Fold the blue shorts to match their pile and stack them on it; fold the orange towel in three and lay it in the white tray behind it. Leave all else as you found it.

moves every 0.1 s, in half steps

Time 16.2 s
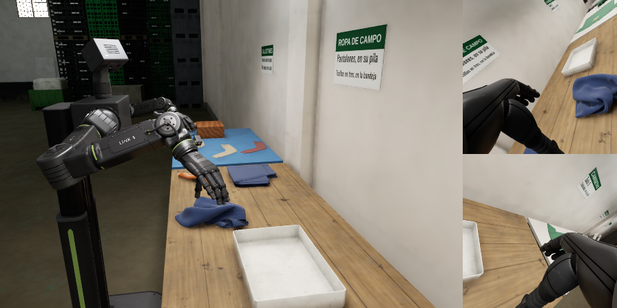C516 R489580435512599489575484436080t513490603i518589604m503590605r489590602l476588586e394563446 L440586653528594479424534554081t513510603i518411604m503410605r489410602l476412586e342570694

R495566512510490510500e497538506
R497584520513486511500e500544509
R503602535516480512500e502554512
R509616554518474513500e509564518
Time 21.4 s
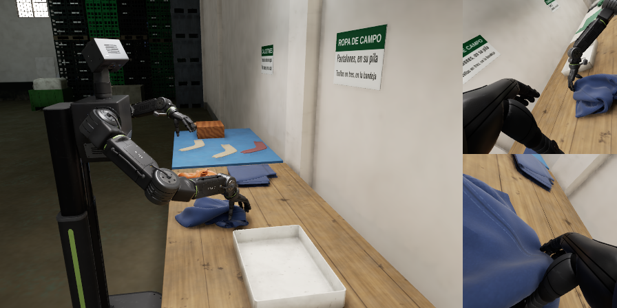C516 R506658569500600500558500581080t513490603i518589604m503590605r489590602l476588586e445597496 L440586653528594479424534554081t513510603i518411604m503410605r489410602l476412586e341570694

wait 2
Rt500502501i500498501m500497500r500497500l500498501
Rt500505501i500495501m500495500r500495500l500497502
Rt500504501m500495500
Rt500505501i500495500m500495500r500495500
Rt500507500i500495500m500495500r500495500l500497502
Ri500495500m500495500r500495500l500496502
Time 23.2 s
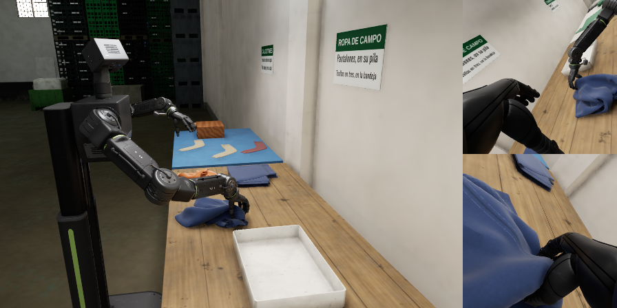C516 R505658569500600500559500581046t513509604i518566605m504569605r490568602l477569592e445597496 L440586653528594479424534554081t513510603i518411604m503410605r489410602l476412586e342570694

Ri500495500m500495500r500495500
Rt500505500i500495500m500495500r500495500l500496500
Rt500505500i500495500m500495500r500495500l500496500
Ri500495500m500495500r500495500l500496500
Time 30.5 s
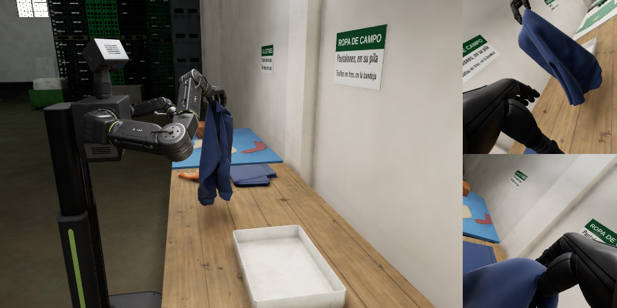C516 R487543587528588538551453572004t514526605i518543606m502541607r489540603l477540591e459558492 L440586653528594479424534554081t513510603i518411604m503410605r489410602l476412586e342570694

R489460506
R493474504504500498500
hold
R496494497502500499500
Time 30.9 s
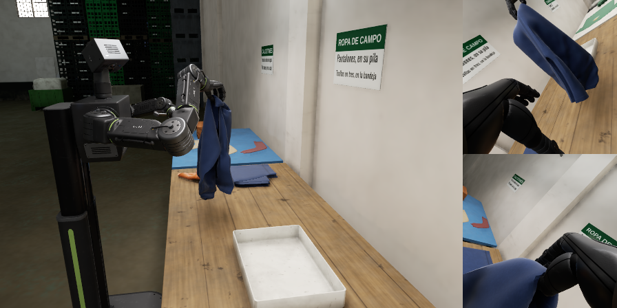C516 R487538589529587540551451571004t514526605i518543606m502542607r489540603l477540591e459555493 L440586653528594479424534554081t513510603i518411604m503410605r489410602l476412586e341570694

hold
hold
hold
hold
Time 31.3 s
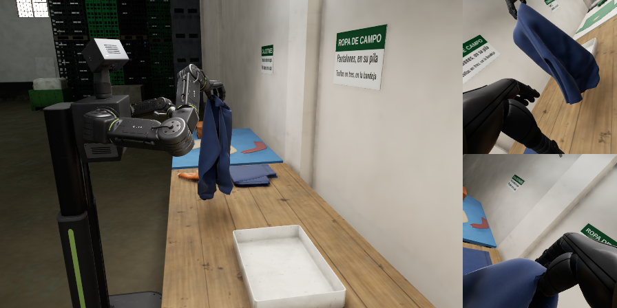C516 R486538589529587541551450570004t514526605i518543606m502542607r489540603l477540591e459555492 L440586653528594479424534554081t513510603i518411604m503410605r489410602l476412586e341570694

hold
hold
hold
hold
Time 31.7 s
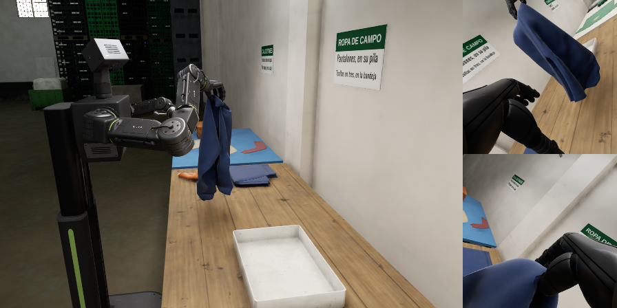C516 R486538589529587541551450570004t514526605i518543606m502542607r489540603l477540591e459555492 L440586653528594479424534554081t513510603i518411604m503410605r489410602l476412586e341570694

hold
hold
hold
hold
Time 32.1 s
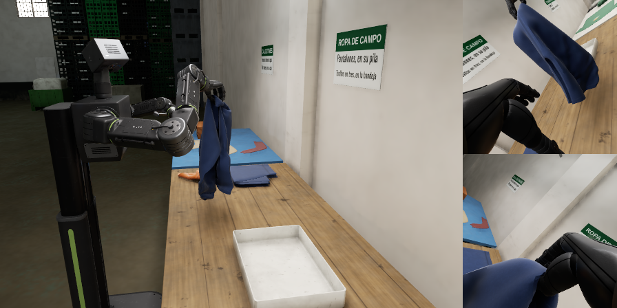C516 R486538589529587541551450570004t514526605i518543606m502542607r489540603l477540591e459555492 L440586653528594479424534554081t513510603i518411604m503410605r489410602l476412586e341570694

hold
hold
hold
hold
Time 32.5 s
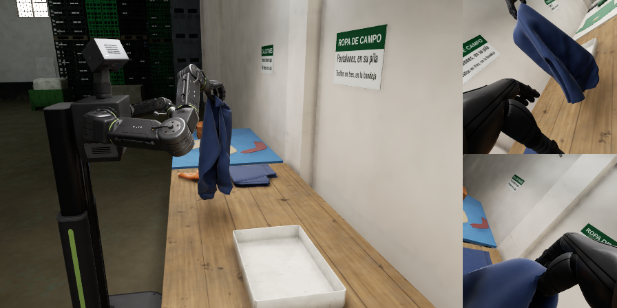C516 R486538589529587541551450570004t514526605i518543606m502542607r489540603l477540591e459555492 L440586653528594479424534554081t513510603i518411604m503410605r489410602l476412586e341570694

hold
hold
hold
hold
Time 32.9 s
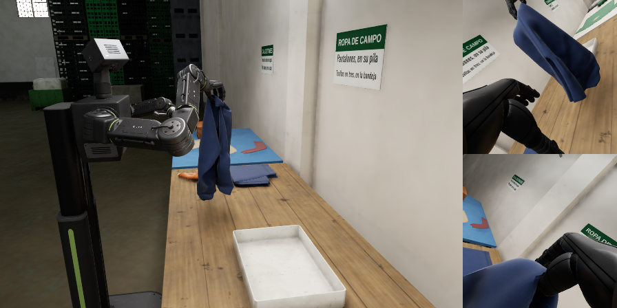C516 R486538589529587541551450570004t514526605i518543606m502542607r489540603l477540591e459555492 L440586653528594479424534554081t513510603i518411604m503410605r489410602l476412586e341570694

hold
hold
hold
hold
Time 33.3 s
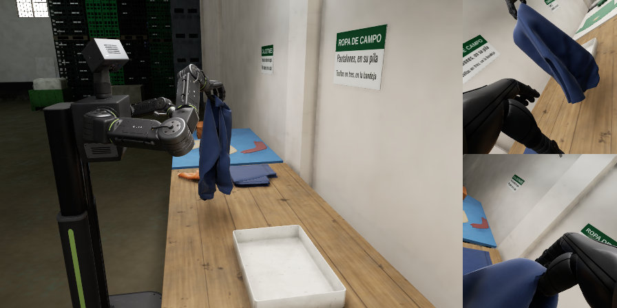C516 R486538589529587541551450570004t514526605i518543606m502542607r489540603l477540591e459555492 L440586653528594479424534554081t513510603i518411604m503410605r489410602l476412586e341570694

hold
hold
hold
hold
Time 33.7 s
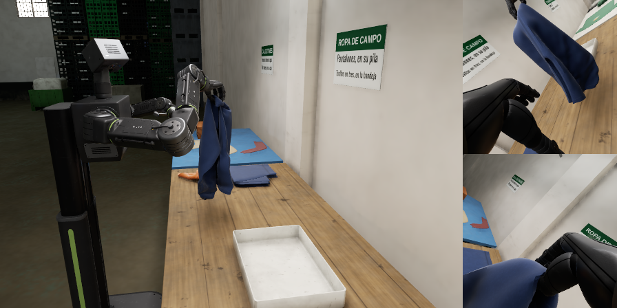C516 R486538589529587541551450570004t514526605i518543606m502542607r489540603l477540591e459555492 L440586653528594479424534554081t513510603i518411604m503410605r489410602l476412586e341570694

hold
hold
hold
hold
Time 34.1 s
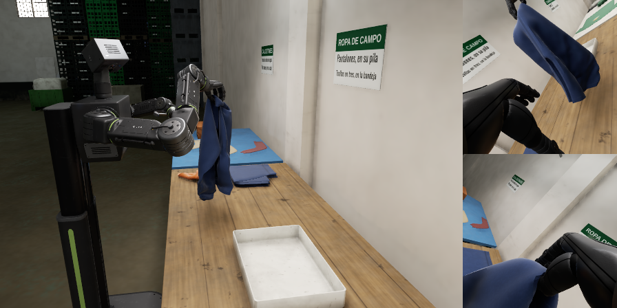C516 R486538589529587541551450570004t514526605i518543606m502542607r489540603l477540591e459555492 L440586653528594479424534554081t513510603i518411604m503410605r489410602l476412586e341570694

hold
hold
hold
hold
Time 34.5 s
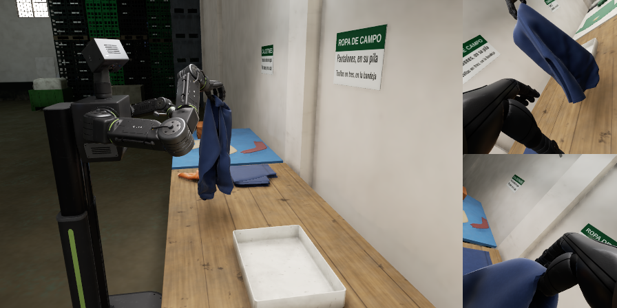C516 R486538589529587541551450570004t514526605i518543606m502542607r489540603l477540591e459555492 L440586653528594479424534554081t513510603i518411604m503410605r489410602l476412586e341570694

hold
hold
hold
R497498470
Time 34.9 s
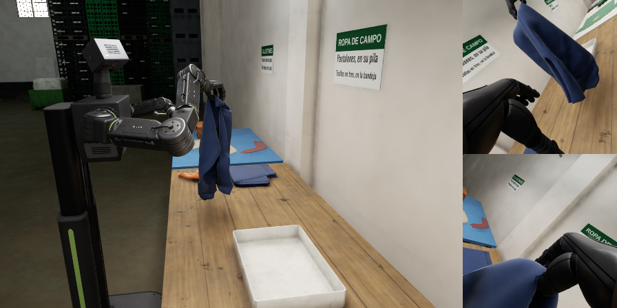C516 R486538589529587541551450570004t514526605i518543606m502542607r489540603l477540591e459555492 L440586653528594479424534554081t513510603i518411604m503410605r489410602l476412586e341570694

R497498443
R495498419
R493498411
R492498409
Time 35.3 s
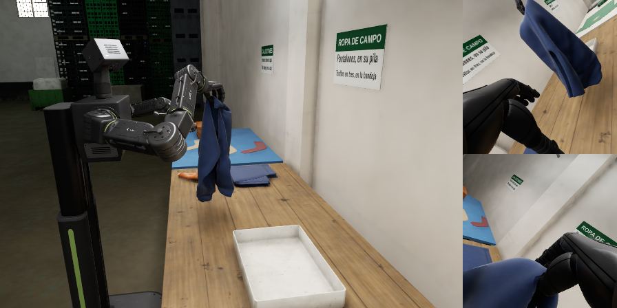C516 R486538576529586541551450570004t514526605i518543606m502542607r489540603l477540591e454556483 L440586653528594479424535554081t513510603i518411604m503410605r489410602l476412586e341570694

R493498411
R493498411
R493500411
R493500411
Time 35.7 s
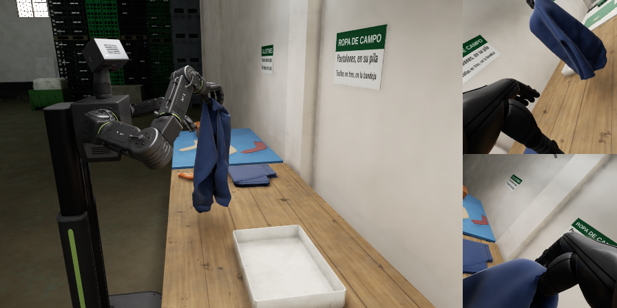C516 R485539561529586541550450570004t514526605i518543606m502542607r489540603l477540591e445558471 L440586653528594479424535554081t513510603i518411604m503410605r489410602l476412586e341570694

R494500412
R492500413e431492439
R493500415e429490443
R492500418e430488449
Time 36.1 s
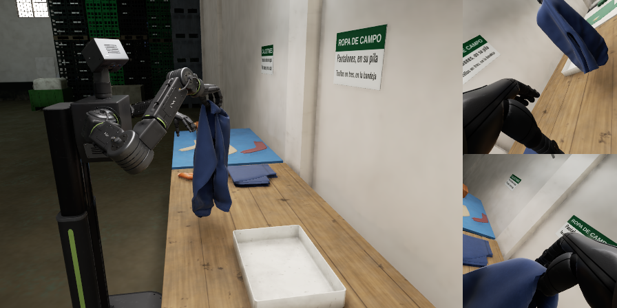C516 R485539546529586541550450570004t514526605i518543606m502542607r489540603l477540591e434558460 L440586653528594479424534555081t513510603i518411604m503410605r489410602l476412586e342570694

R493502420e430494454
R493502422e430492458
R492504425e431482464
R493504427
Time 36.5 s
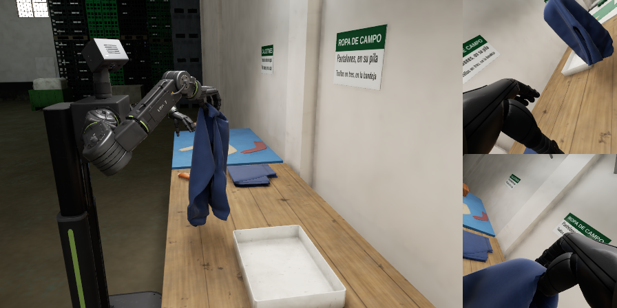C516 R484540533529586541550450570004t514526605i518543606m502542607r489540603l477540591e421556453 L440586653528594479424534554081t513510603i518411604m503410605r489410602l476412586e342570694

R493504431
R491504437
R491504441
R490506444
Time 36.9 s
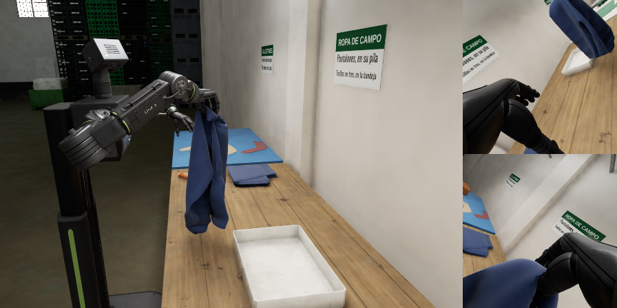C516 R483541522529587541550450570004t514526605i518543606m502542607r489540603l477540591e409550448 L440586653528594479424534554081t513510603i518411604m503410605r489410602l476412586e342570694

R492506447
R492506452
R494508458
R495508464
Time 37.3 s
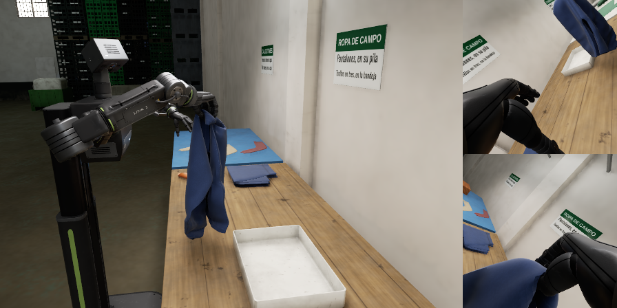C516 R483543514529587541550450570004t514526605i518543606m502542607r489540603l477540591e400544446 L440586653528594479424534554081t513510603i518411604m503410605r489410602l476412586e342570694

R495508469
R493508474
R494510480
R493512488
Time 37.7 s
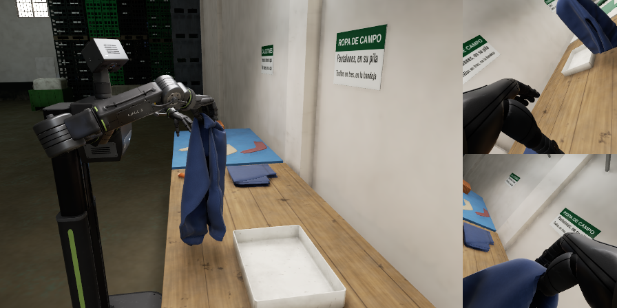C516 R482545510529587541550450570004t514526605i518543606m502542607r489540603l477540591e396542446 L440586653528594479424534555081t513510603i518411604m503410605r489410602l476412586e342570694

R494516494
R495526503498500501500
R495538512
R493554522496500502500
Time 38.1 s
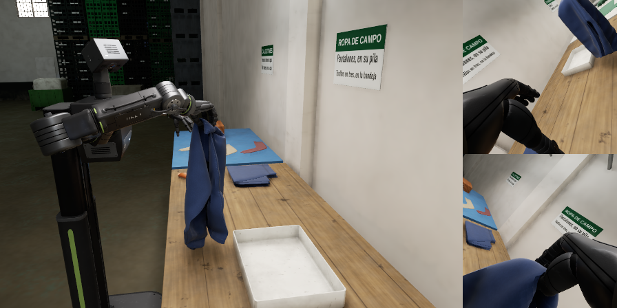C516 R482550510529587540551451571004t514526605i518543606m502542607r489540603l477540591e394541446 L440586653528594480424534555081t513510603i518411604m503410605r489410602l476412586e342570694

R492568527
R491580534
R491584539499500503500
R491584543
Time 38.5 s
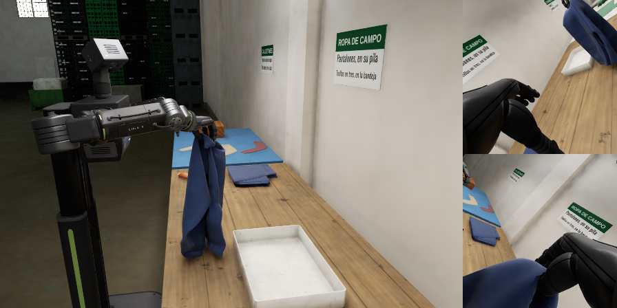C516 R481564516528588539551452571004t514526605i518543606m502542607r489540603l477540591e394541446 L440586653528594480424534555081t513510603i518411604m503410605r489410602l476412586e342570694

R490578544497500504500
R490570546496500502500
R490558544496500502500
R492536532
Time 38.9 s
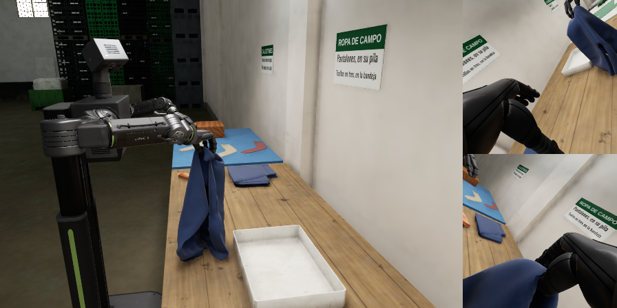C516 R480576524527589538552454572004t514526605i518543606m502542607r489540603l477540591e398543446 L440586653528594480424534555081t513510603i518411604m503410605r489410602l476412586e342570694

R494516514498500501500
R496502505
hold
hold
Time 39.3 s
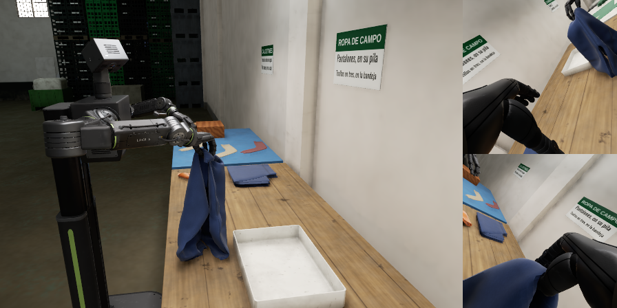C516 R479577525526589537552455572004t514526605i518543606m502542607r489540603l477540591e399544446 L440586653528594479424534555081t513510603i518411604m503410605r489410602l476412586e342570694

R497498499
R497504506
R497520524498500501500
R496536543496500502500
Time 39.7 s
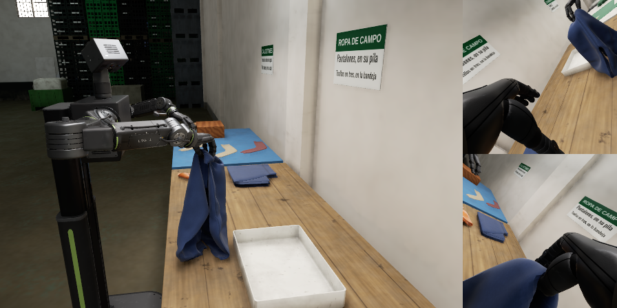C516 R479579527526589536552455573004t514526605i518543606m502542607r489540603l477540591e400545446 L440586653528594480424534554081t513510603i518411604m503410605r489410602l476412586e342570694

R498544556496500502500
R499544562496500502500
R498544564495500503500
R499542566495500503500
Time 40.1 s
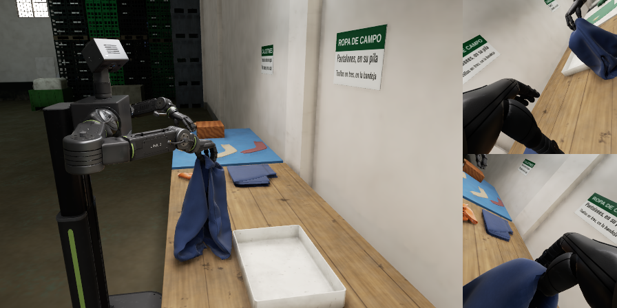C516 R479588538524591534553458574004t514526605i518543606m502542607r489540603l477540591e409554448 L440586653528594480424534554081t513510603i518411604m503410605r489410602l476412586e342570694

R500540568495502503500
R499540571495502503500
R500540572
R500538572496500502500
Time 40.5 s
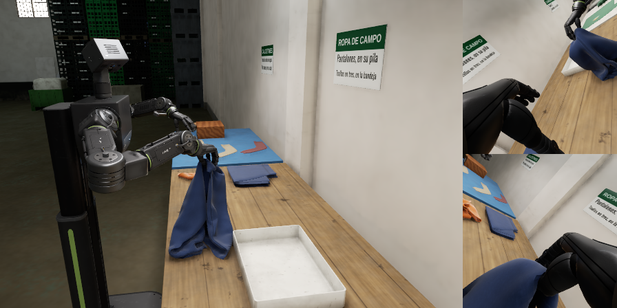C516 R480595550523592531554461575004t514526605i518543606m502541607r489539603l477540591e419568453 L440586653528594480424534555081t513510603i518411604m503410605r489410602l476412586e342570694

R499538571496500502500
R499538571496500505500
R498538569496500505500
R499538566495500503500
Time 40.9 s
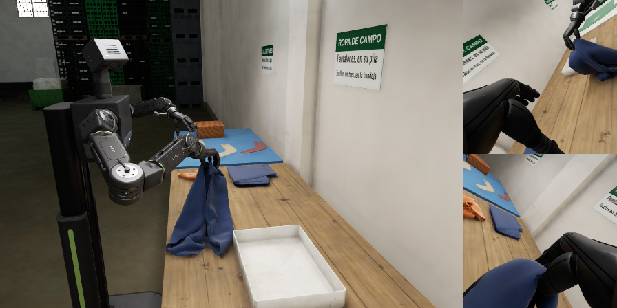C516 R480602562520594529555465576004t514526605i518543606m502541607r489539603l477540591e428581462 L440586653528594480424534554081t513510603i518411604m503410605r489410602l476412586e342570694

R498538564496500502500
R497538563496500502500
R497538563
R496538561498500501500
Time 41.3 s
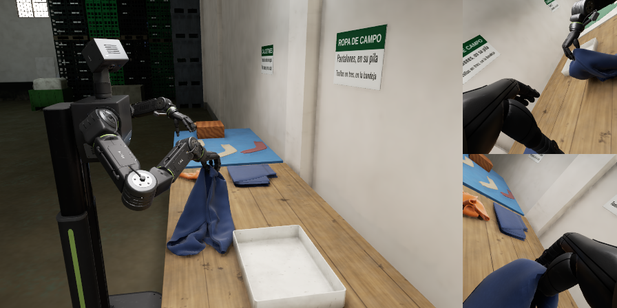C516 R480609573519594527555467577004t514526605i518543606m502541607r489539603l477540591e433590473 L440586653528594480424534554081t513510603i518411604m503410605r489410602l476412586e342570694

R496538561498500501500
R495536559498500501500
R495536559498500501500
R496536556
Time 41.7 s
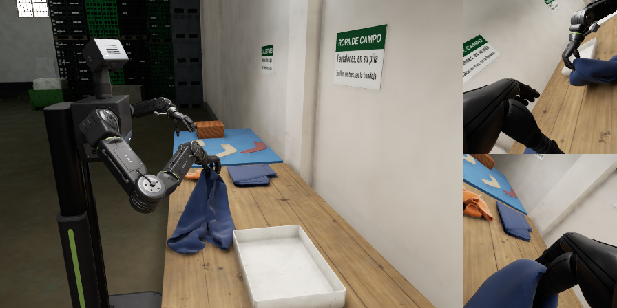C516 R480616583518595526555468577004t514526605i518543606m502541607r489539603l477540591e436597483 L440586653528594480424534554081t513510603i518411604m503410605r489410602l476412586e342570694

R496534556498500501500
R496534556
R497532554498500501500
R497532554
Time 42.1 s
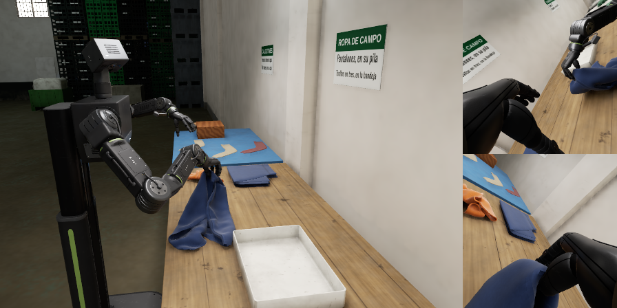C516 R479622593518595525555470578004t514526605i518543606m502541607r489539603l477540591e438603492 L440586653528594479424534554081t513510603i518411604m503410605r489410602l476412586e342570694

R496532552498500501500
R496530552
R497530549498500501500
R497528549
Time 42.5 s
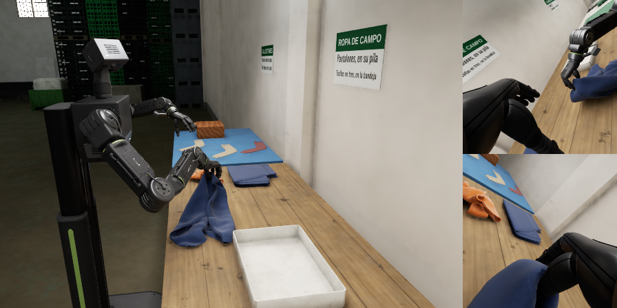C516 R479628602517596524555471578004t514526605i518543606m502541607r489539603l477540591e438607501 L440586653528594479424534554081t513510603i518411604m503410605r489410602l476412586e342570694

R496528548498502501500
R496526548
R495526546499500503500
R497524545
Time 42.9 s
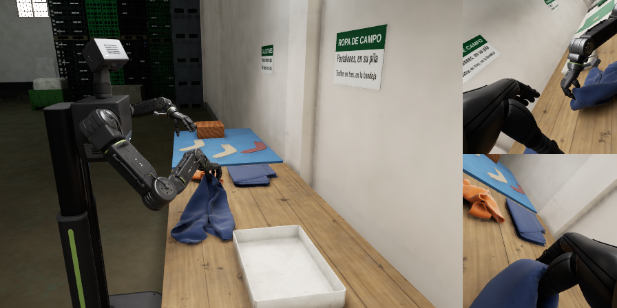C516 R479633610516596522556473578004t514526605i518543606m502541607r489539603l477540591e438609510 L440586653528594479424534554081t513510603i518411604m503410605r489410602l476412586e342570694

R498524542498500501500
R497524540
R497522538
R497522538
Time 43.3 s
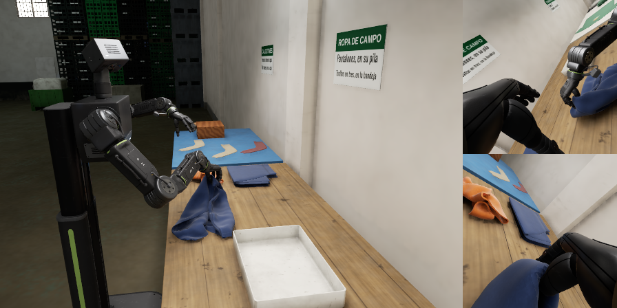C516 R479638618516596521556473579004t514526605i518543606m502541607r489539603l477540591e438611517 L440586653528594479424534554081t513510603i518411604m503410605r489410602l476412586e342570694

R496520536498500501500
R496516531
R497508520
R498502508
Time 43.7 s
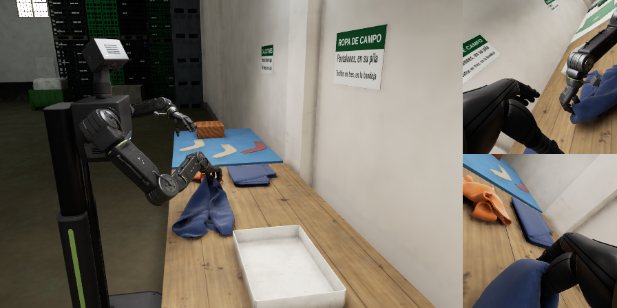C516 R478641623515597520556475579004t514526605i518543606m502541607r489539603l477540591e437611523 L440586654528594479424534554081t513510603i518411604m503410605r489410602l476412586e342570694

hold
hold
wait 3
R498506505
R499516512499500503500
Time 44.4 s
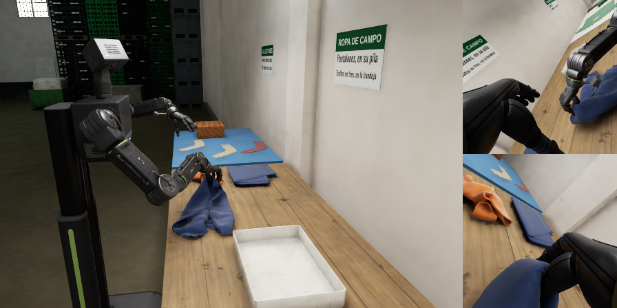C516 R478641623515597521556474579004t514526605i518543606m502541607r489539603l477540591e437611524 L440586653528594479424534554081t513510603i518411604m503410605r489410602l476412586e342570694

R498524517
R498528522497500504500
R499530523496500502500e503496530
R499530523496500502500
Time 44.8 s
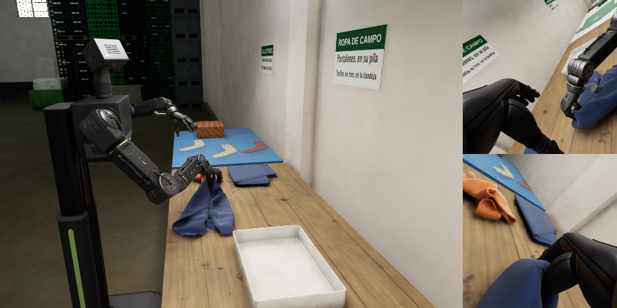C516 R478646627513597519556477579004t514526605i518543606m502541607r489539603l477540591e437611528 L440586653528594479424534554081t513510603i518411604m503410605r489410602l476412586e342570694

R500526521496502502500
R497522520
R497514511498500501500
hold
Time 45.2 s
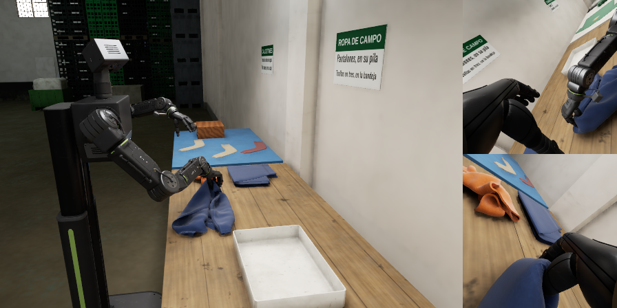C516 R478650630513598517557479579004t514526605i518543606m502541607r489539603l477540591e436611533 L440586653528594479424534554081t513510603i518411604m503410605r489410602l476412586e342570694

hold
R499498498
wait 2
Rt503533485i497481490m502489494r500500499l500501501
Rt501518495i499497498m501504499r499508502l496510503
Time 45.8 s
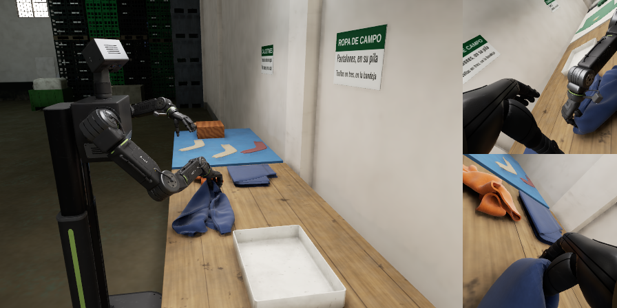C516 R478651630512598517557479580004t514525605i518543606m503542607r489540603l477540592e436611533 L440586653528594479424534554081t513510603i518411604m503410605r489410602l476412586e342570694

Rt499489501i500523502m500528502r497529502l497528502
Rt499473500i501537500m499538500r500538500l500537498
Rt499468499i499534498m500531498r499532498l503528496
Ri499521497m501514497r502516497l503516496
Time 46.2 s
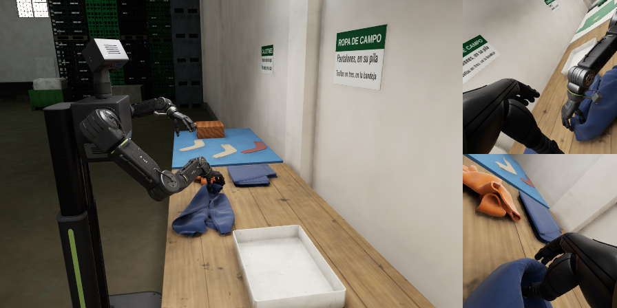C516 R478651631512598517557479580056t513506606i519574607m503575608r488574604l475575592e436611533 L440586653528594479424534554081t513510603i518411604m503410605r489410602l476412586e342570694

Rt500491498i499507498m501506497r502507498l502507497
Rt500499500i500501500m500502499
hold
hold
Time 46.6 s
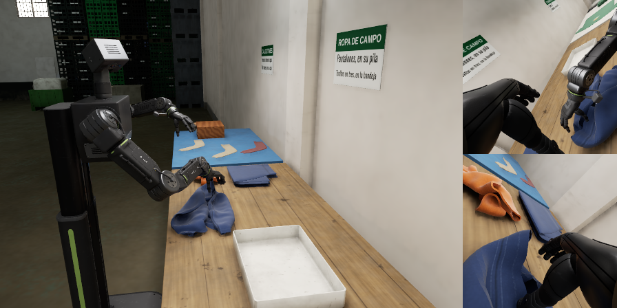C516 R478651631512598517557479580071t513497604i518581605m503580605r489581602l477579590e436611533 L440586653528594479424534554081t513510603i518411604m503410605r489410602l476412586e342570694

hold
hold
R499482498498500501500t500495500i500504500m500505500r500505500l500506497
R500464496t500492499i500505500m500509500r500506500l500508496
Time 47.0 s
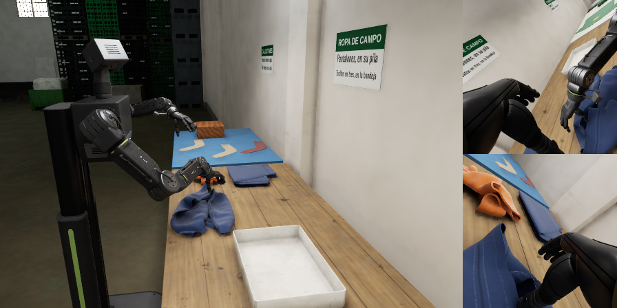C516 R478650631512598517557479580072t513497605i518582606m503581605r489582602l477580590e437611533 L440586653528594479424534554081t513510603i518411604m503410605r489410602l476412586e342570694

R499446494496500502500i500506499
R500438491497500504500t500496499i500504499m500505500r500505500
R501434488496500505500
R501432486
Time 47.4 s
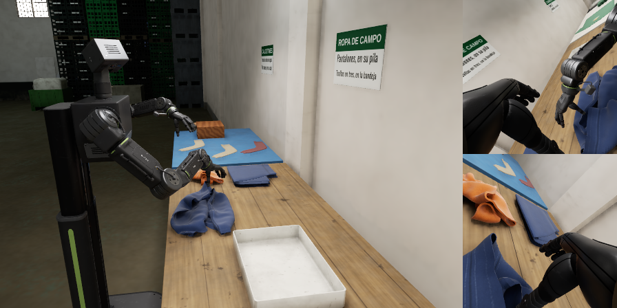C516 R478641629511598515557482580080t513490603i518588605m503589605r489589602l477587586e440608532 L440586653528594479424535554081t513510603i518411604m503410605r489410602l476412586e342570694

R502428483495500503500
R501428481495500503500
R502428478495500503500e530468493
R503430476496498505500e537458485
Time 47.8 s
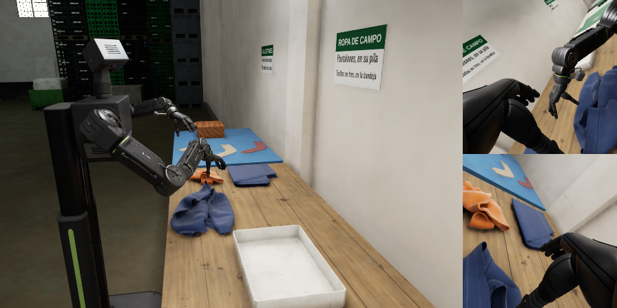C516 R479629627509599512558485580080t513490603i518589604m503589605r489590602l477588586e444604531 L440586653528594479424535554081t513510603i518411604m503410605r489410602l476412586e342570694

R503432471495498503500e549444476
R504432466495496503500e556430468
R506434460495496503500e558420460
R508432455496496505500e548426458
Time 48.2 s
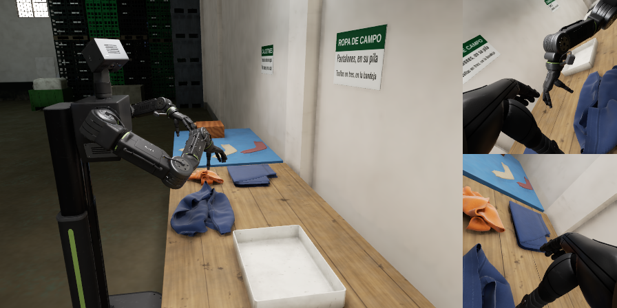C516 R480617621508599509556488582080t513490603i518589604m503589605r489590602l477588586e453594525 L440586653528594479424535554081t513510603i518411604m503410605r489410602l476412586e342570694

R508434451496496505500e538434457
R508434446496496505500e534430453
R509438441496496505500e533418446
R509440436496498505500e524424444
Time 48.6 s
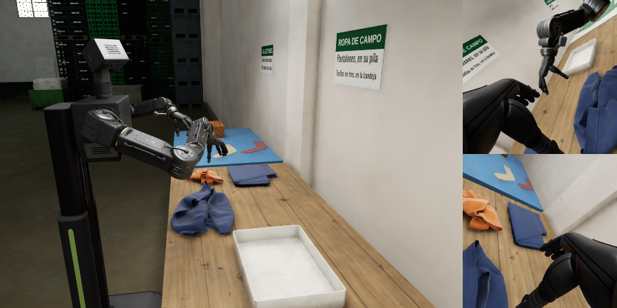C516 R482606613505600507555491583080t513490603i518589604m503589605r489590602l477588586e459581517 L440586653528594479424535554081t513510603i518411604m503410605r489410602l476412586e342570694

R512442433496498505500e517430443
R512446430495496503500e510436442
R513448427495496503500e505442441
R513452427495496503500e498452442
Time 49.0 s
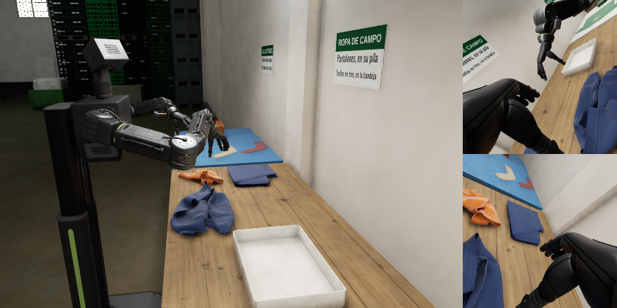C516 R484597601504600504553494584080t513490603i518589604m503589605r489590602l477588586e461570506 L440586653528594479424535554081t513510603i518411604m503410605r489410602l476412586e342570694

R513456427496498505500e494456442
R512460428496498505500e491450441
R511464431496498505500e488460443
R512468433e485466447
